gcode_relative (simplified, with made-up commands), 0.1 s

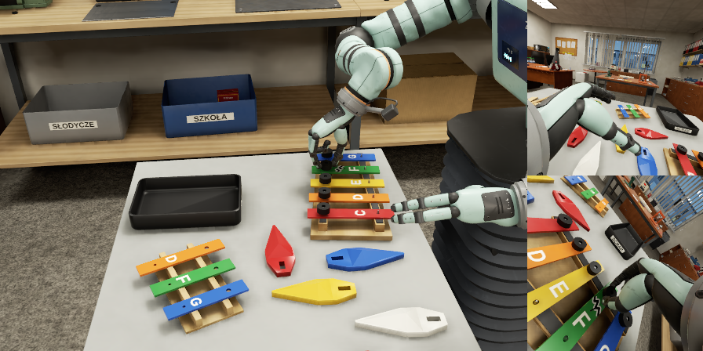R 481 24 849, 0 1 -100, 100 9 0, 9, tips 12 24 104, 13 54 105, 5 37 60. L 417 358 964, 58 -65 -49, -81 -51 -29, 81, tips 13 10 103, 18 -89 104, 3 -89 105. Camera 669 954 1395, -6 -85 -52, -100 9 -4

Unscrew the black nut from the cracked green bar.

T1 G91 G1 X0.0 Y0.0 Z0.0 A0.0 B0.0 C6.3 S0.0
T1 M100 (middle) 0.1 0.1 -1.8
